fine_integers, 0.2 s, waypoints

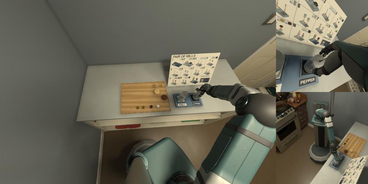R 615 340 128, 0 0 -100, 87 50 0, 59, tips 15 8 125, 24 81 126, 6 83 126. Base. Head 62 62. Camera -30 230 885, 22 42 -88, 88 -47 0
61511,34039,12794,-15689,-27205,-12,5868,1531,806,12468,2412,8067,12572,627,8281,12556,0,0,0,10827,10809

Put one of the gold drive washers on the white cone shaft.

61506,34042,12790,-15697,-27206,-8,6492,1537,638,12462,2405,8740,12557,626,8635,12549,2,0,-2,10822,10807
